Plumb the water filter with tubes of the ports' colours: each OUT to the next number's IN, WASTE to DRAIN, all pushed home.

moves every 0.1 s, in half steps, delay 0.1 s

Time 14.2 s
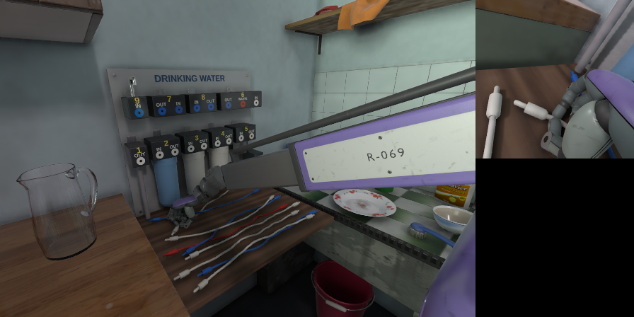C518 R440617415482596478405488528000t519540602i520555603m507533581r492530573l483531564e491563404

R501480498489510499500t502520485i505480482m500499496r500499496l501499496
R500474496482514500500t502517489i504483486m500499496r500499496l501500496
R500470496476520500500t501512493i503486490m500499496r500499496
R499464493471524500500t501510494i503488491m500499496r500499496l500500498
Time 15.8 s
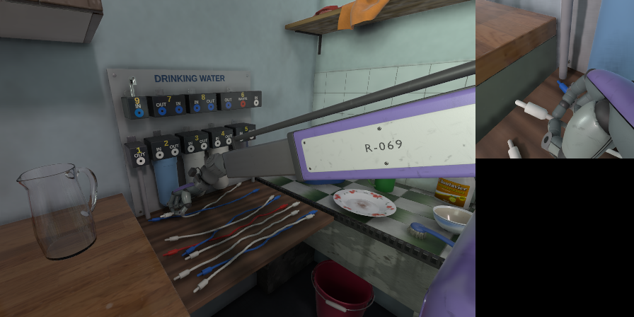C518 R439600410470580448422510561000t518540603i519555604m507532570r492529563l483531556e494550402

R523432465471524495500
R523426460465530495500t501512493i503487490
R521430459462532496500t501514491i503485488
R518432462460534496500t502516489i504483486
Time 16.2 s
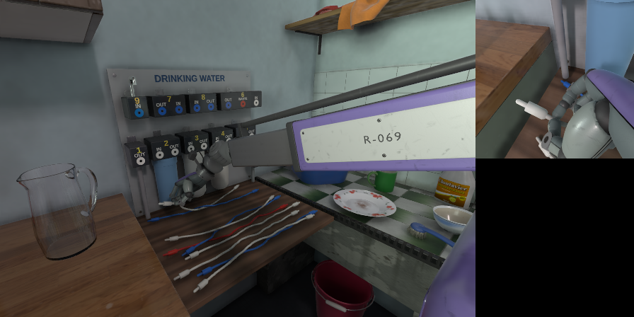C518 R443586402462569438435527571000t518540603i519555604m507532570r492529563l483531556e499538395

R515434463458534496500t502519487i505481484
R514438465459534494500t503521485i505480482
R514440465459534494500t502520485
R514440467458534496500
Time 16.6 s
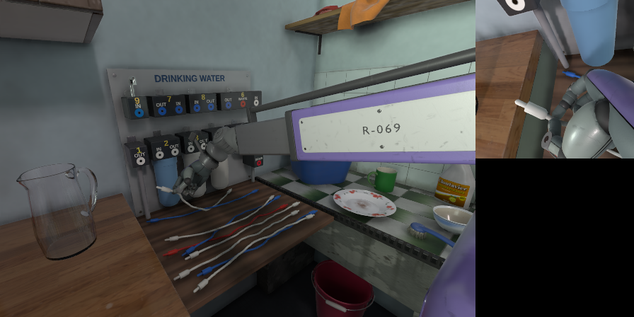C518 R446572395447551432455551573000t518541603i519555604m507532570r492529563l483531556e503529388

R511442468458534496500
R511444468458536496500t502516489i504484486m500500499r500500498l501500499
R509444467458536496500t501511493i503487490
R508444468458536496500t501510494i503488491l501500500
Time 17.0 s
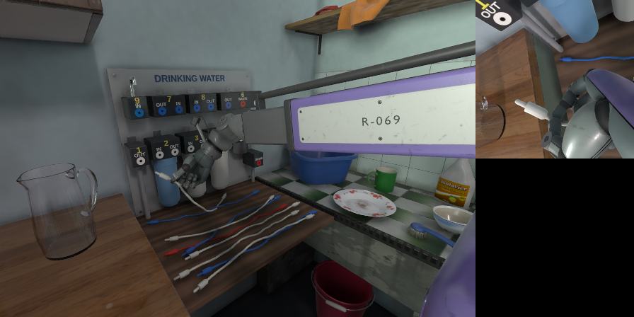C518 R447560388431533435475573564000t518540603i519555604m507532570r492529563l483531555e507520380

R507444470459536494500r499500499
R506446472459536494500r499500500l500500502
R504446473458536496500
R502446472458536496500
